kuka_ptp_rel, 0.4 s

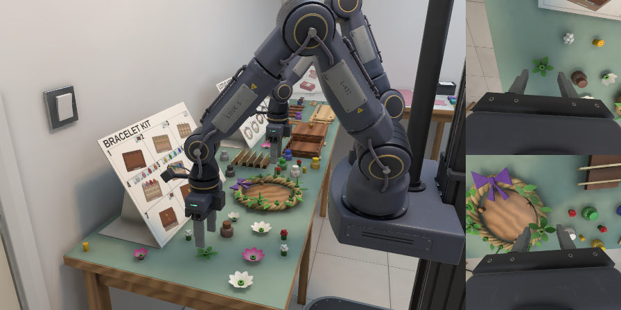R joints -36 33 -13 118 -18 40 39, 365 -72 96, 0 0 -100, 1 -100 0, 51. L joints 9 30 -17 104 -16 40 -10, 426 365 57, 0 0 -100, 1 -100 0, 58. Torso joints 505. Base. Camera 111 1046 549, 32 -88 -36, -94 -34 -1

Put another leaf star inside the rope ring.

R: PTP_REL {A1 0.57, A2 2.34, A3 -0.26, A4 0.51, A5 -0.33, A6 -2.95, A7 0.25}
R: GRIP(49.2)
L: PTP_REL {A1 1.85, A2 3.96, A3 0.44, A4 0.12, A5 -0.13, A6 -4.25, A7 -1.27}
